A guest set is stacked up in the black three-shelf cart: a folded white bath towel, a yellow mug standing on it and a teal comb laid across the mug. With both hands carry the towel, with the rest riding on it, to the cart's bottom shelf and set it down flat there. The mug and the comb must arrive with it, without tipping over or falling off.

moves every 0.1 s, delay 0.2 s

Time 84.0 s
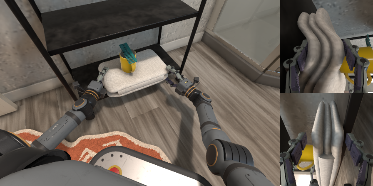C554 R538641385438500578500600500078e560604270 L456634375521518596527404512063e407610250 E519554

R526498492 L506497520501493499500
R534499490 L506497527501492499500
R540499489 L506497529
R543499490 L504497528
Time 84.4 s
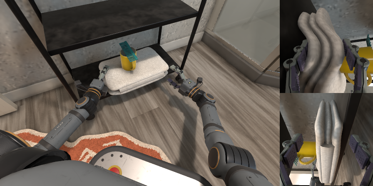C554 R543640384438500578500600500090e562605268 L457634379516518597527405513063e411613251 E519554

R540498492 L503497524501498499500
R534498494 L502497519
R522497496 L501497512
hold
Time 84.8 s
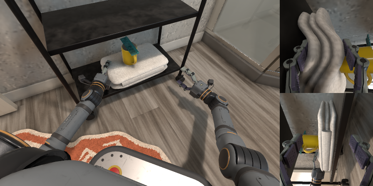C554 R557641380438500578500600500090e569605267 L458634388513518597526405514063e419618257 E519554

L500497502
hold
hold
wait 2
L501496502
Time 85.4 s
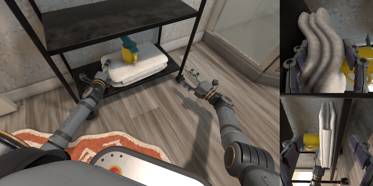C554 R561640380438500578500600500090e572603268 L458634390513518598526405514063e421618259 E519554

hold
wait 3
L500497500501500499514
hold
hold
